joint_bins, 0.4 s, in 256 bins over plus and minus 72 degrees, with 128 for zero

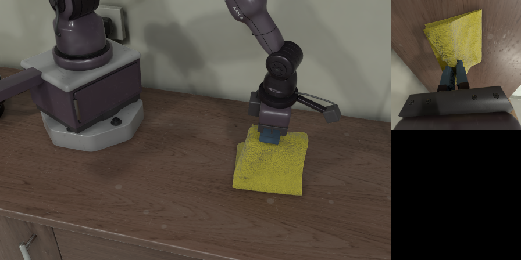R joints -3 47 10 94 2 43 -19, 423 112 907, -9 14 -99, 46 -87 -17, 8. Camera 700 -470 1392, -50 62 -61, 77 64 2

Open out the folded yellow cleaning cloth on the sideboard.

151 142 134 98 134 159 105 23
